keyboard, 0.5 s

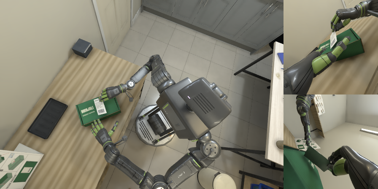R -203 883 255, -88 42 -24, -26 -83 -49, 0, tips 16 42 123, 23 53 125, 4 50 125, -10 43 56, -22 42 51. L -160 946 44, -7 98 21, 65 20 -73, 78, tips 115 -55 47, 27 -143 97, 5 -153 102, -18 -145 97, -40 -123 85. Base. Camera 1885, 8 94 32, 100 -9 0

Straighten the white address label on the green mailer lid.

R> thumb -2 -1 1 middle 0 2 1 L> d56 f2 w14 l2 x1 index 0 1 1
